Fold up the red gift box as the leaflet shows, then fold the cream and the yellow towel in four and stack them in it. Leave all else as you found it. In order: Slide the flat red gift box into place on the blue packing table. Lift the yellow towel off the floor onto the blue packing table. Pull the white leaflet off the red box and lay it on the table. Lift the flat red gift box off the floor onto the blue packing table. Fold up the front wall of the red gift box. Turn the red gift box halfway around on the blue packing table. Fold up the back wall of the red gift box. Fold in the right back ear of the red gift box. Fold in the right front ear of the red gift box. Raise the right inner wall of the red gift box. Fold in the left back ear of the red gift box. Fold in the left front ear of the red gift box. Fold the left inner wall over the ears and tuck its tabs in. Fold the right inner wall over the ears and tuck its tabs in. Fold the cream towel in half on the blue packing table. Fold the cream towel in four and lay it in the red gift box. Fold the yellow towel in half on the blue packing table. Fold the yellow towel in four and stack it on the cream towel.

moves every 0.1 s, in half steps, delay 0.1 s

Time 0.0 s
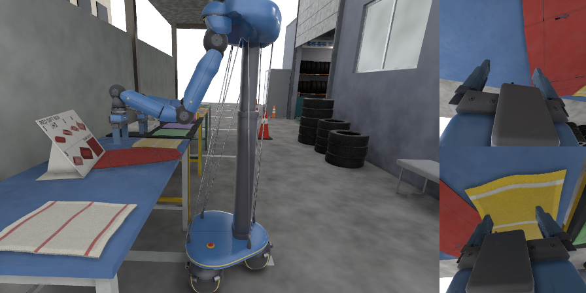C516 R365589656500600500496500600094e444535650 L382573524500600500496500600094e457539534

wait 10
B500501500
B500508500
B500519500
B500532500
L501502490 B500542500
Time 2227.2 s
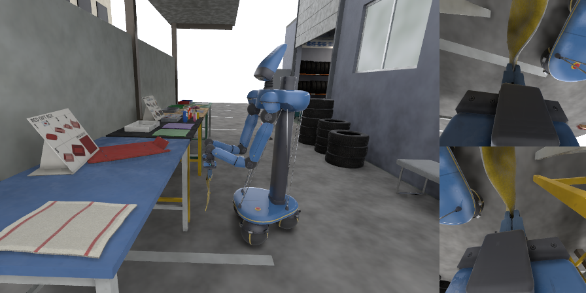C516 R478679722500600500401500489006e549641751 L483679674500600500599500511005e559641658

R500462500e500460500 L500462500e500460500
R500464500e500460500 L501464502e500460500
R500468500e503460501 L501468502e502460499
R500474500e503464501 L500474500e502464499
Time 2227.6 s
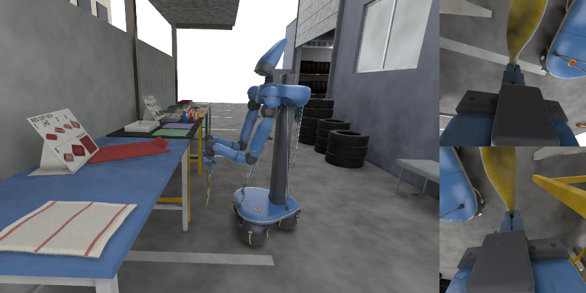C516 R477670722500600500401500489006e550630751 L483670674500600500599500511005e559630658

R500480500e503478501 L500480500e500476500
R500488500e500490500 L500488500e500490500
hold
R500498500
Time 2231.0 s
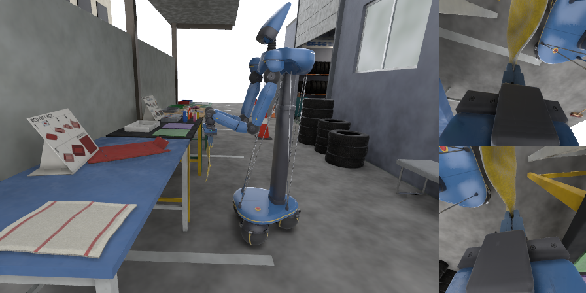C516 R477612722500600500401500489006e549573751 L483613674500600500599500511005e559573658

R500458500e500460500 L500460500e500460500
R501458502e500460500 L500460500e498460501
R500458500e500460500 L500458500e498460501
R500462500e500460500 L500458500e498460501
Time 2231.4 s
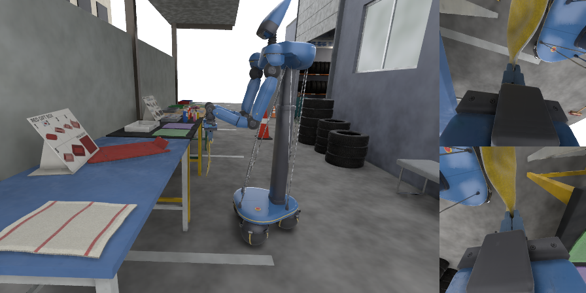C516 R478603722500600500401500489006e549565751 L483604674500600500599500511005e559564658

R500460500e500460500 L500458500e498460501
R500458500e500460500 L500458500e500460500
R500460500e500460500 L500460500e500460500
R500460500e500460500 L500462500e500460500
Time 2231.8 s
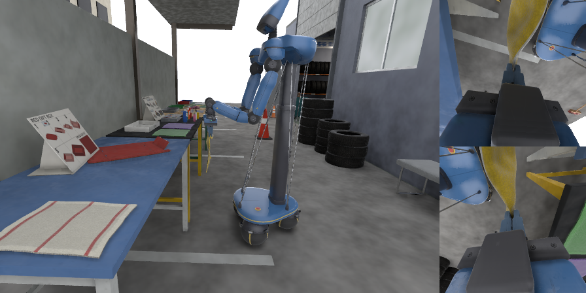C516 R477596722500600500401500489006e549558751 L483596674500600500599500511005e559558658

R501460502e500460500 L500462500e500460500
R500460500e500460500 L502460499e500460500
R500464500e503460501 L503464501e500460500
R502470499e503460501 L501470502e502460499
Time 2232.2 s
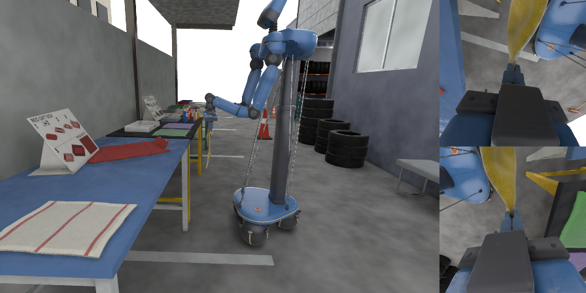C516 R477586722500600500401500489006e549547751 L483586674500600500599500511005e559546658

R502478499e503470501 L500478500e500470500
R500486500e500484500 L500486500e500484500
L500492500
hold
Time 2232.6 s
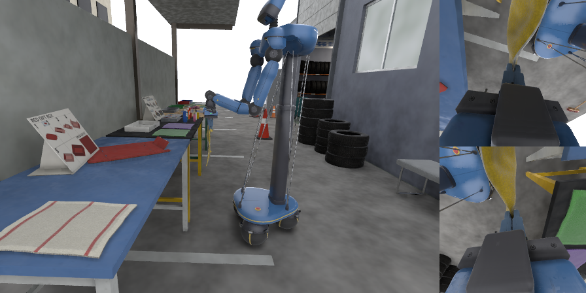C516 R478583722500600500401500489006e550542751 L483583674500600500599500511005e559542658

hold
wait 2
B500501500
B500504500
B501509499
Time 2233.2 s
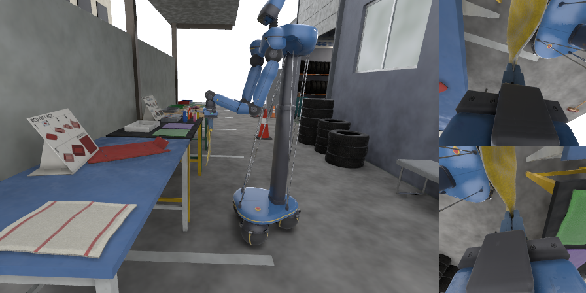C516 R478583722500600500401500489006e550542750 L483583674500600500599500511005e559542657

B501514499
B501518499
B501523499
B502527498
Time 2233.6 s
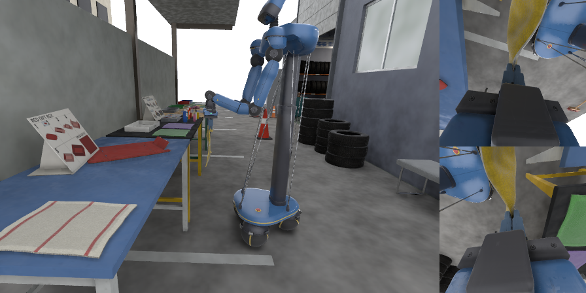C516 R478583716500600500401500489006e550542743 L483583668500600500599500511005e559542649

B502531497
B502534497
B502539497
B503542497
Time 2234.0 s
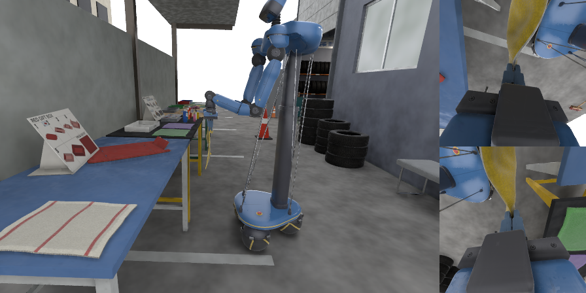C516 R479583703500600500401500490006e551542728 L483583655500600500599500510005e560542635

B503546497
B503549497
B503552496
B503555496
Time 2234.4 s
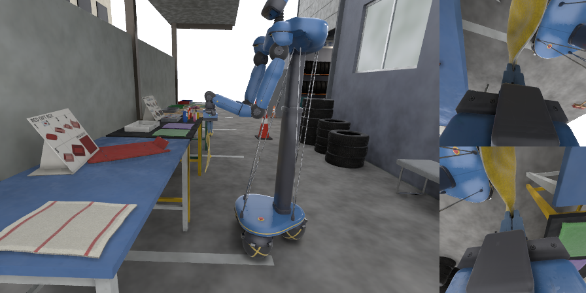C516 R479583686500600500400500491006e552542713 L484583637500600500600500510005e560542619

B503557496
B504560496
B504562496
B504563496
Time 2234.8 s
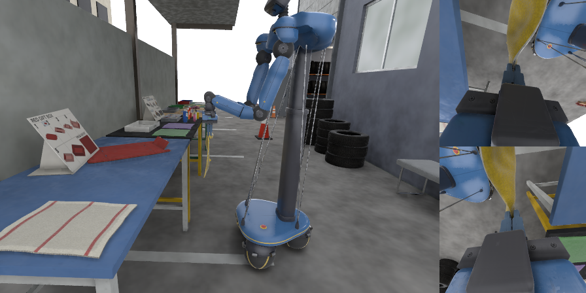C516 R480583658500600500400500492006e554542681 L484583610500600500600500508005e560542587

B504564495
B505566495
B504567495
B504567496
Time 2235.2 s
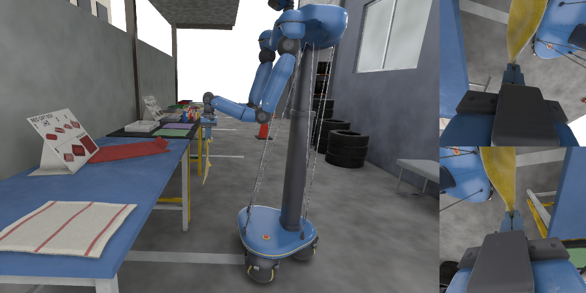C516 R481583631500600500400500494006e554542652 L484583583500600500600500507005e559542559

B504567496
B504567495
B504566495
B504565495
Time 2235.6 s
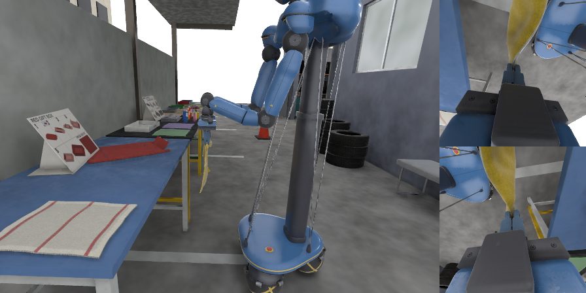C516 R481583603500600500400500495006e555542623 L483583554500600500600500505005e558542530

B505564496
B504564496
B504562496
B504559495
